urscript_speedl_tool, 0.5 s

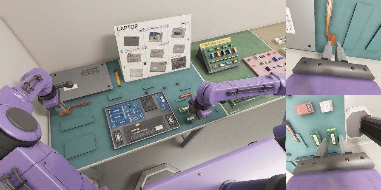R 259 674 313, 0 100 0, 34 0 -94, 37. L -371 652 339, 1 100 0, 33 0 -95, 16. Base. Camera 712, 2 84 54, 100 -2 0

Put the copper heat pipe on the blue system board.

speedl(in_tool([0.000, 0.000, 0.000, 0.00, 0.00, 0.00]), a=5) # right
rq_move(154) # right
speedl(in_tool([-0.009, -0.005, 0.034, 0.00, 0.00, 0.00]), a=5) # left
rq_move(211) # left
set_base([0.000, 0.000, 0.000])
